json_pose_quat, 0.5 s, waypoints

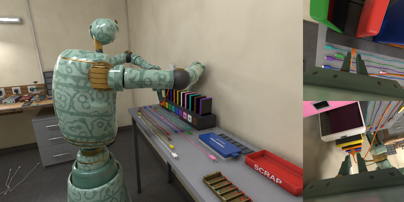R 616 38 204, 0 85 -53, -100 0 0, 21. L 521 174 81, 17 0 -98, 1 -100 0, 17. Base. Camera 35 -956 406, 33 91 -26, 93 -35 -4
{"right": {"position": [0.616, 0.038, 0.204], "rotation": [0.343, -0.621, 0.617, 0.342], "gripper": 0.021}, "left": {"position": [0.521, 0.174, 0.081], "rotation": [0.001, 0.996, 0.005, 0.087], "gripper": 0.017}, "base": [0.000, 0.000, 0.000]}

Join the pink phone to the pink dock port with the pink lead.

{"right": {"position": [0.564, -0.035, 0.259], "rotation": [0.279, -0.650, 0.649, 0.281]}, "left": {"position": [0.437, 0.173, 0.135], "rotation": [-0.032, 0.987, 0.114, 0.106]}}
